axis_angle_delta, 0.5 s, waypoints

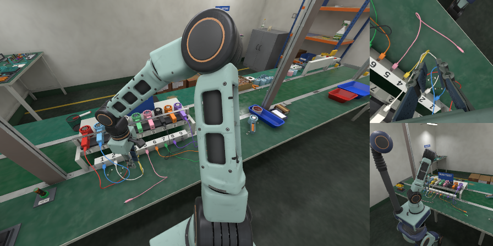R 404 162 172, 1 -1 -100, -85 52 -1, 24. Base. Camera -5 100 718, 67 -32 -67, -43 -90 0

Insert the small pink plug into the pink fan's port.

position: -8.7 9.3 -8.8; rotation: 0.02 0.03 1.00 31.3
base: 0.0 0.0 0.0
